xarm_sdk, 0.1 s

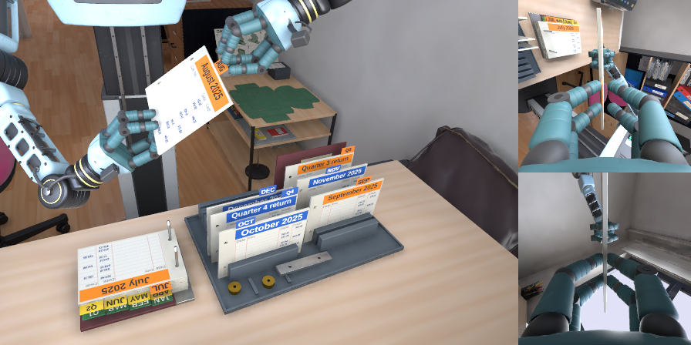R 492 57 1098, 1 80 60, 12 -60 79, 0, tips 19 -7 130, 19 8 131, -19 8 131, -19 -7 130. L 473 196 1207, -1 -82 -57, 11 -57 82, 7, tips 19 12 130, 19 -12 131, -19 -11 130, -19 12 130. Base. Camera 1111 73 1438, -77 23 -59, 25 97 6
right.set_servo_cartesian([491.9, 57.0, 1098.1, 52.8, -6.1, -176.3])
right.set_gripper_position(0)
right.move_thumb(18.6, -6.5, 130.2)
right.move_index(18.6, 7.8, 130.5)
right.move_middle(-18.6, 7.7, 130.9)
right.move_ring(-18.6, -6.6, 130.5)
left.set_servo_cartesian([472.8, 196.0, 1207.3, 125.0, 5.4, 3.1])
left.set_gripper_position(56)
left.move_thumb(18.7, 11.6, 130.1)
left.move_index(18.6, -11.9, 130.6)
left.move_middle(-18.6, -11.2, 130.5)
left.move_ring(-18.6, 11.9, 130.3)
base.move(0.0, 0.0, 0.0)

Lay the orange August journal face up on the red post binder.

right.set_servo_cartesian([491.7, 55.5, 1098.5, 53.2, -6.1, -177.3])
right.move_thumb(18.6, 17.8, 114.9)
right.move_index(18.6, -27.4, 104.0)
right.move_middle(-18.6, -28.3, 103.4)
right.move_ring(-18.6, 27.5, 104.1)
left.set_servo_cartesian([473.3, 217.1, 1233.3, 129.7, 10.1, 7.5])
left.set_gripper_position(125)
left.move_thumb(18.8, 15.3, 130.2)
left.move_index(18.6, -16.0, 130.7)
left.move_middle(-18.6, -15.8, 130.5)
left.move_ring(-18.6, 15.6, 130.4)
